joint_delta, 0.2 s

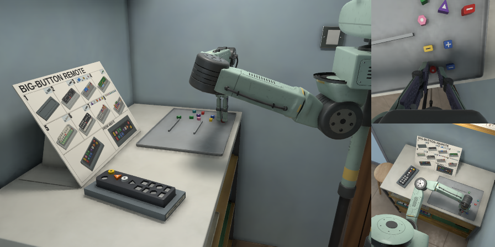R joints -12 107 85 108 -108 -89 -84, 560 -324 31, 0 0 -100, -22 -97 0, 21. Torso joints 598. Camera 444 846 419, 22 -92 -34, -97 -23 0

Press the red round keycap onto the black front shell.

R500498502501503502499500
